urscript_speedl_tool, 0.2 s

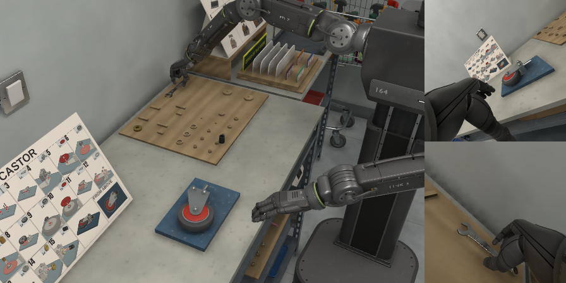R -131 902 1559, 0 100 1, -89 -1 46, 17, tips 13 19 105, 13 61 107, 5 37 63, -8 34 55, -18 33 50. L 152 821 761, -29 96 3, 95 29 -11, 81, tips 13 10 103, 18 -89 104, 3 -90 105, -11 -90 102, -24 -88 86. Base. Camera 938, 0 61 79, 100 0 0

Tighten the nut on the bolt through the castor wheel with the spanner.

speedl(in_tool([0.000, 0.000, 0.000, 0.00, 0.00, 0.00]), a=5) # right
rq_move(87) # right
set_thumb([-0.001, -0.101, -0.012]) # right
set_index([0.000, 0.098, -0.013]) # right
set_middle([0.000, 0.000, 0.000]) # right
set_ring([0.000, 0.000, 0.000]) # right
set_little([0.000, 0.000, 0.000]) # right
speedl(in_tool([0.000, 0.000, 0.000, 0.00, 0.00, 0.00]), a=5) # left
rq_move(0) # left
set_thumb([0.000, 0.000, 0.000]) # left
set_index([0.000, 0.000, 0.000]) # left
set_middle([0.000, 0.000, 0.000]) # left
set_ring([0.000, 0.000, 0.000]) # left
set_little([0.000, 0.000, 0.000]) # left
set_base([0.000, 0.000, 0.00])
